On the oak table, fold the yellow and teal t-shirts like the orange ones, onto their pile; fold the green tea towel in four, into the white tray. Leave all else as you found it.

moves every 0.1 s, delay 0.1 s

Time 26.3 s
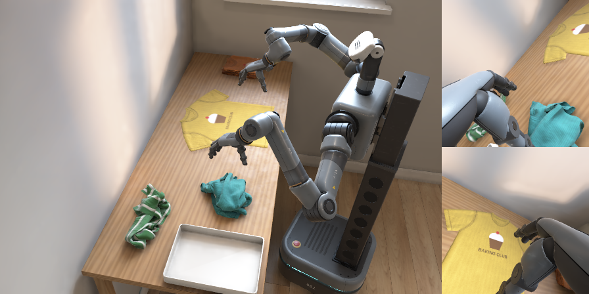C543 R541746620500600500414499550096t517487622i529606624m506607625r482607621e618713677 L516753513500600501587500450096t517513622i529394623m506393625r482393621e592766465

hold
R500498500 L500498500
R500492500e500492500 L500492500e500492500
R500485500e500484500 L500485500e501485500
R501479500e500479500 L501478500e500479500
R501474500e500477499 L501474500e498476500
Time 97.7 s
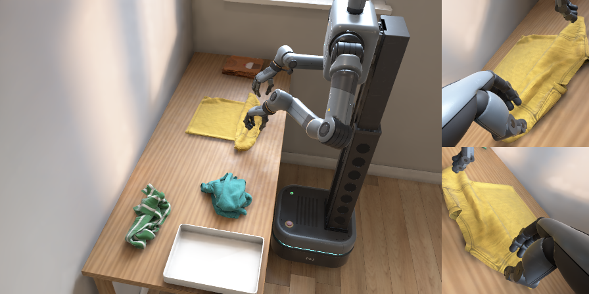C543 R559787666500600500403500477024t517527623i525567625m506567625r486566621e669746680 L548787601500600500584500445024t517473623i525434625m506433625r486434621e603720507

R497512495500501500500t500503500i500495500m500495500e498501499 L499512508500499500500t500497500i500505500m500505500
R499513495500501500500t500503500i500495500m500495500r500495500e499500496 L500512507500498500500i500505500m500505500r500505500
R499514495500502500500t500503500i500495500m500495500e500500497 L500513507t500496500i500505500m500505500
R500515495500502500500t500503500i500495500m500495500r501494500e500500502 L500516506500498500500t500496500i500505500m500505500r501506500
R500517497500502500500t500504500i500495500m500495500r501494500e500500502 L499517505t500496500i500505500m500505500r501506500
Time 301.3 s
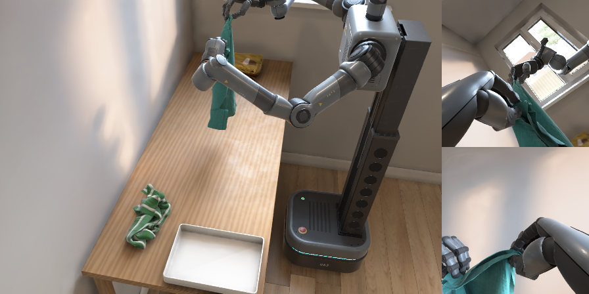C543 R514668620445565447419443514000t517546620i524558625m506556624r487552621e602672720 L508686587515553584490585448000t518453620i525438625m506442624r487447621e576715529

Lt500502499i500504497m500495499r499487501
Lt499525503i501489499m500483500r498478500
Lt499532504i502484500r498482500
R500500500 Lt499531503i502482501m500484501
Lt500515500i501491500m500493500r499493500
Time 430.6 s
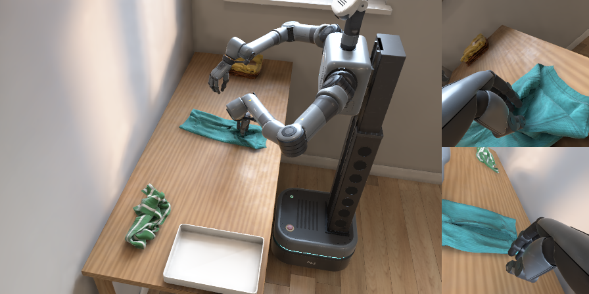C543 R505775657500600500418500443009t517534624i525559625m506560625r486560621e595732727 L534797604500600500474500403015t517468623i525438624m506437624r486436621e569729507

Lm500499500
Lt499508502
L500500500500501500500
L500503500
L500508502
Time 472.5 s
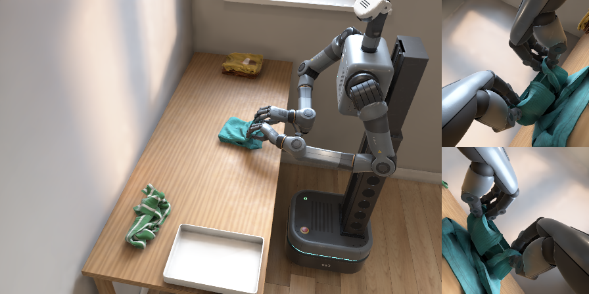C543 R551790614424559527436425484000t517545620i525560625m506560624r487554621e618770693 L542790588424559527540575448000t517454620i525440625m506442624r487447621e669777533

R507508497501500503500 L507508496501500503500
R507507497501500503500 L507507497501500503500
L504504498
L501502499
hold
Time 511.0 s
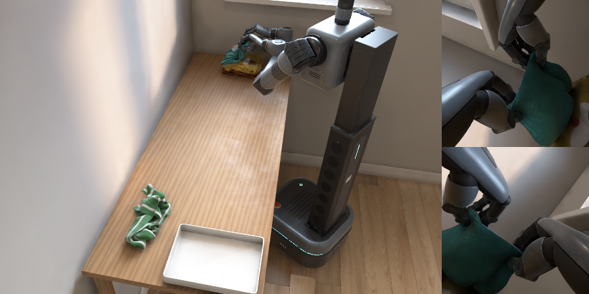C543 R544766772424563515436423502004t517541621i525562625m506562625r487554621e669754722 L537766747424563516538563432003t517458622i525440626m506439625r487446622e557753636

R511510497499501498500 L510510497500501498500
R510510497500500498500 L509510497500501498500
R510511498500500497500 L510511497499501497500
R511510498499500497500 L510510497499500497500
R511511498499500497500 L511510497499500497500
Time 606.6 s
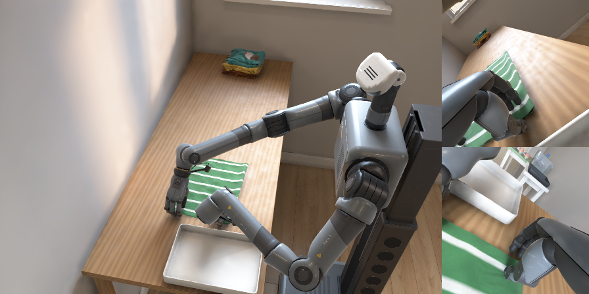C543 R469804492499600497464497407025t517526624i525567625m506568624r486566621e558738542 L510804482502599510477510403026t516474623i525432624m506432624r486433621e571766402

Rt501510498i500495499m500497499 Lt503476493i499512497m500506498
Rt502517496i499491498m500496499 L499502501t502483494m500506498r500504500
Rm500496499r500498500 L499502500t500496499i500503499m500503499r500505500
R500503500t501508498i500496499r500498500 Lt499508503i500498501m500500501r501506500
Rt500500501m500498500r500497500 L500503500t499510504i500497501
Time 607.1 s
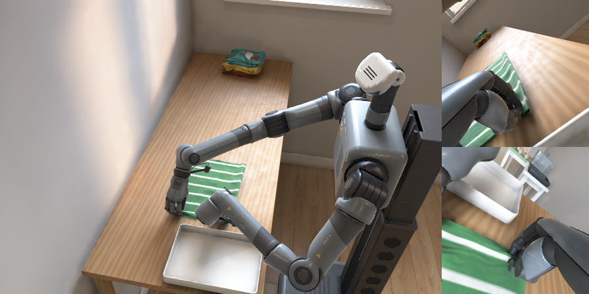C543 R469805492499600497464497407005t518540621i525559623m506564623r486562621e559738542 L510805482502599510477511403000t518454618i525442622m506438622r486438621e571766402

R500503500t499497501i500501500r500497500 Lt499509504i500496502
R500504500t499496502i500502501m500500501 Lt499507503m500499501r500501500
Rt499495502r500498500 L499504500t499507503i500496502r500501500
Rt500494502
R500505501r500498500 Lt499507502i500498501m500500501r500501500
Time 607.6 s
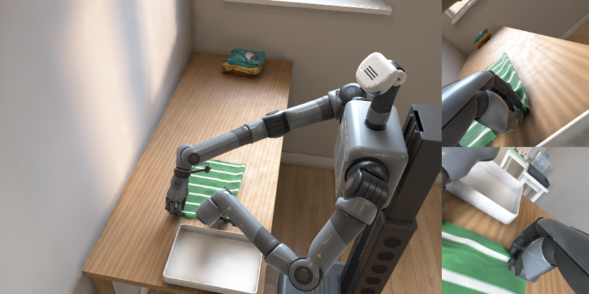C543 R469805492498600496464496407006t517539622i525561624m506563624r486559621e558738541 L510804482502599511477511403004t518459621i525440624m506438623r486441621e571766402

Rm500499500r500499500 Lr500501500
R500506502t500494501m500499500r500501500 Lt499508502i500498501r500499500
Rt500494502r500503500 Lr500497500
Rt500493502i500501501r500505500 Lt499509503r500496500
Rt500495502i500500501m500498500r500502500 Lt499507503i500500501m500501501r500499500
Rt500498501i500499500m500499500r500497500 Lt499503501i500501500r500504500
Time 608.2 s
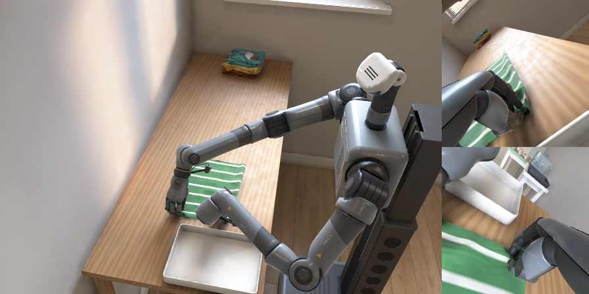C543 R469805492498600496464496407007t517538622i525561625m506562624r486561621e558738540 L510804482502599511477511403004t518460621i525440624m506439624r486439621e571766403

R500505502t501506498i500495498m500497499 Lt500497499i500504499m500502499
Rt501511496i499492497m500496498r500496500 L499505498t500495499i500505499m500503499r500505500
Rt501512496i499492497m500496498 Lt500495499i500504499
R500505501t502515494i499491497m500495498 Lt501491497i499506498m500503499
Rt503518492i499488496m500494498 Lt501489496i499508497m500504499r500501500
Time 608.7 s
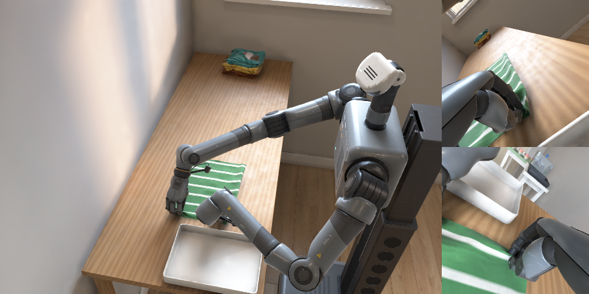C543 R469805492498600496464496407000t517543620i525558623m506559623r487557621e559738541 L510804482502599511477511403000t518456621i524444624m506442624r487445621e571766402

R500505501t504522489i499485494m500493497 Lt501489495r500501500
Rt504522488i499484493m500492497r500499500 Lt501486494i499509497m500506498
Rt504522488m500492497 Lt503478489i499514494m500509497r500501500
Rt504522488i499483493r500498500 Lt505478488i499515493m500507497r500501500
R500506502m500492497 Lt505478488i499516493m500507497r500502500
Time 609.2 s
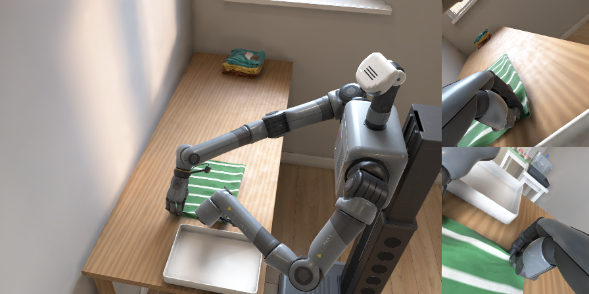C543 R469805492498600496464496407000t517546620i525558623m506557623r487555621e559738541 L510804482502599511477511403000t516451619i524445623m506445623r487446621e571766402

Rt504522488
Rt504523488 L499505500
R500505502m500491496 Li499517493m500508497r500501500
Ri499482493 Lt506479488
Rr500499500 L499505499r500501500
Lt506478487i499517492r500501500
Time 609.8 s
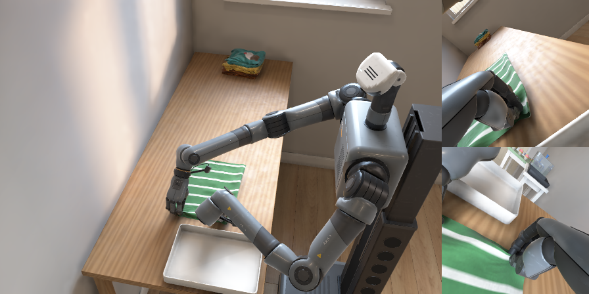C543 R469805492498600496464496407000t517546620i524558624m506557624r487554621e558738541 L510804482502599511477511403000t516451619i524446624m506446623r487448621e571766403

Lm500508496
Rt504523487
Lt506478488
R500505502 L499504499
R500500503500501500500 L500499501498500500500
R501494505498501500500 L500493503497500500500
R501488506497500500500t504524487 L500488505497500501500
R502485506497500501500m500491496 L502485505497500501500
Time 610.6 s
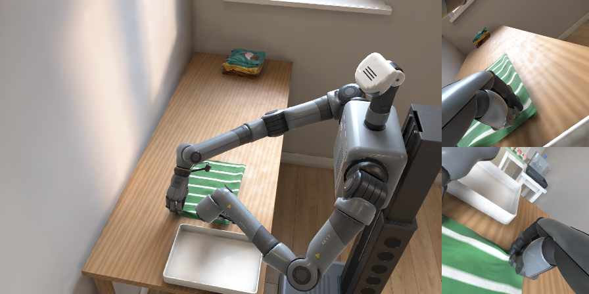C543 R469802494498600494463494407000t517546620i524558624m506557624r487553621e559740547 L510802483502600508477508403000t515451620i524446624m506446623r487449621e569765403

R502484504497500501500i498481492 L502485504497500501500
R502491503r500499500 L501491502r500501500
R500497501m500490496 Lr500500499
Lt506478487
Lt506478488r500499500
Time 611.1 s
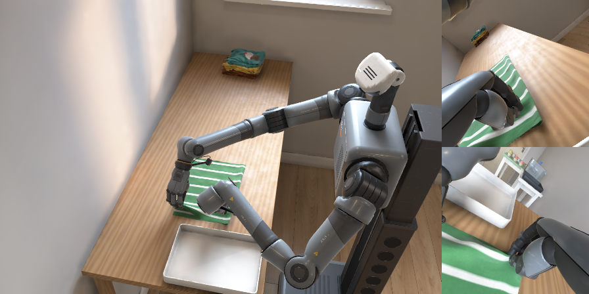C543 R470798495497600491463491407000t517546620i524558624m506557624r487553621e560741552 L510798484501600505477505403000t515451620i524446624m506446623r487449621e568764403

Rt504525487 Lt504485492i499512495m500505498
R500501500r500499500 L501499501t503489494i499510496m500504499
R500505498502500500500 L502498505501500500500t502497497i500505498m500501500r500498500
R499509496503500499500t504525486i498480491m500490495 L502497508502500500500t501509502i500497501m500496501r499494500
R499511495504500499500 L502497508502500499500t500519503i501489502m500490502r499489500
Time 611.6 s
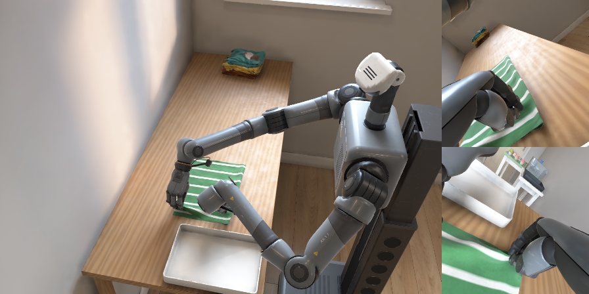C543 R470800494498600493464493407000t517547621i524558624m506557624r487552621e560741551 L511797486501600506477506403000t516453620i524445624m506445624r487447621e568764403

R499510495504499499500m500489495 L502497507502500499500r499491500
L502498505i501493501m500495501
R500501499 L501499502t500504501m500499500r500498500
Li500501499m500500499
hold
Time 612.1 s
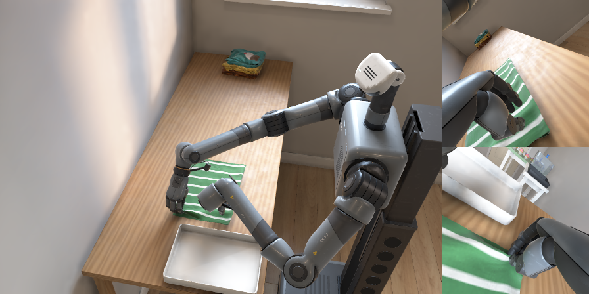C543 R469803493499600497464497407000t517547621i524558624m506556625r487552621e559739544 L511796488502600508477508403019t516471623i525435626m506436626r486437621e568765404

Lt501499500
Rt504524487m500490495 Lt501504500i500496500m500496500r500495500
Rt502514494i499487495m500494497r500503500 Li500495500m500495500
Rt500497500i500496498m500500499r499507500 Li500496500m500496500
Rt499487503i500502500m500504500r499508500 Lr500498500
Rt499485503i500502500
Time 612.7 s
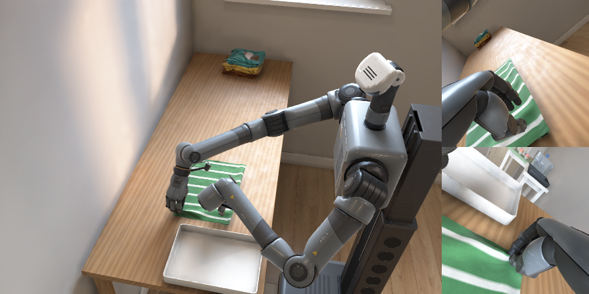C543 R469803493499600497464497407000t517546621i525558625m506557625r487554621e559739544 L511796488502600508477508403026t517474623i525432625m506432625r486433621e568765404

Rt500487503i500503501
Rt500493501i500504500m500503500r500504500 Lt500504501i500497500m500497500r500496500
Rt500495500i501505500m500505500r499506500
Lt500503500
hold
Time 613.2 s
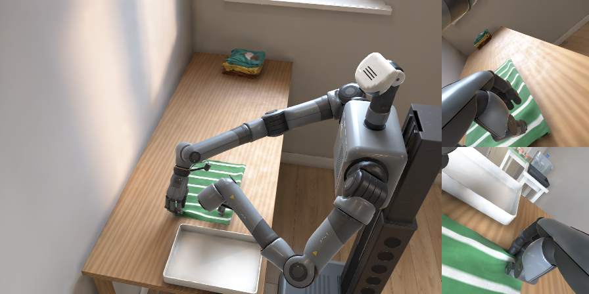C543 R469803493499600497464497407016t517530624i525562624m506562624r486563621e559739544 L511796488502600508477508403031t517477624i526430625m506430625r485429621e568765404

hold
hold
Rt500497500i500504500m500504500r500503500 Lt500503500i500497500m500497500r500497500
Rt500496500i500505500r500504500 Lt500504500i500496500m500496500
Rm500504500 Lt500503500r500497500
hold
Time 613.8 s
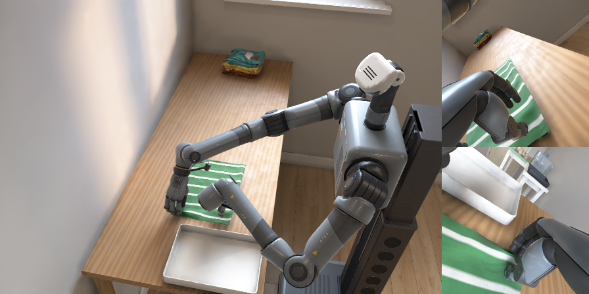C543 R469803493499600497464497407028t516525624i526569625m506569625r485569621e559739544 L511796488502600508477508403040t516481623i526425625m506425625r485425621e568765404

Lt500503500i500497500m500497500r500497500
Lt500504500i500497500m500497500r500497500
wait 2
Lt500502500i500497500m500497500r500497500
Lt500503500
hold
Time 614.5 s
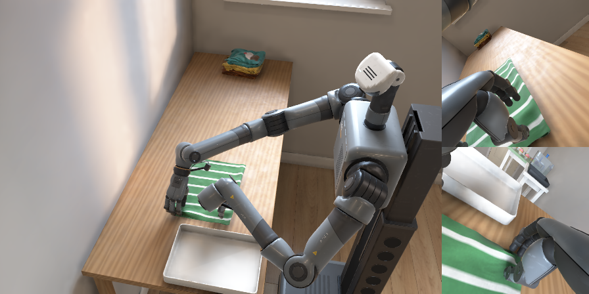C543 R469803493499600497464497407029t516524624i526570625m506570625r485570621e559739544 L511796488502600508477508403047t516485623i526422625m506421625r485421621e568765404

hold
Li500499500r500499500
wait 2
R501488501t500499500 L503499511m500499500
R502478503t500497500i500502500m500502500r500502500 L506497521499501501500t501502500i500498500m500497500r500498500
R503482506t500494500i500505500m500505500r500505500 L507497524i500497500r500497500
